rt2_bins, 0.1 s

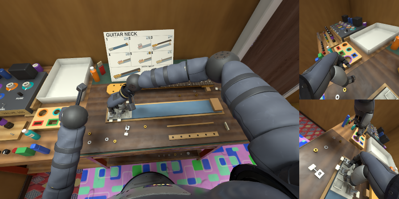R 481 96 914, 0 0 -100, 6 100 0, 12, tips 15 27 124, 15 67 126, 6 43 67, -10 40 60, -21 40 55. L 462 259 969, 39 -11 -92, -28 -96 0, 17, tips 15 -25 125, 15 -69 125, 7 -44 74, -10 -40 66, -21 -38 59. Base. Head -9 54. Camera 123 -11 1492, 58 -9 -81, -16 -99 0

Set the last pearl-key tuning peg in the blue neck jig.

0 129 122 133 128 128 122 217 128 126 128 128 130 128 128 128 128 128 128 128 128 128 130 125 120 126 128 128 128 211 128 128 128 128 128 128 128 128 128 128 128 128 128 128 128 128 128 128 128 128
